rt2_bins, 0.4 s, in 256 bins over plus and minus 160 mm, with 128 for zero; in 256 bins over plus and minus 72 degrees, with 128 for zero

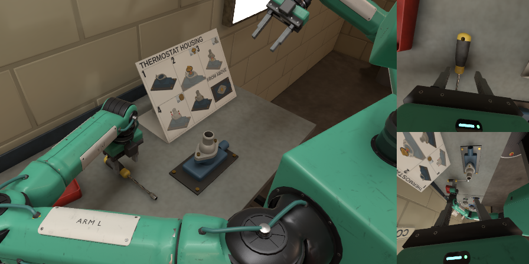R 512 -176 388, 0 70 -71, -93 -26 -26, 56. L 581 255 50, 5 1 -100, 25 -97 0, 60. Base. Camera -11 444 738, 58 -46 -67, -57 -82 6

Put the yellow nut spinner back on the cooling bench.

0 128 128 128 128 128 128 126 103 117 184 128 128 128 116 128 128 128
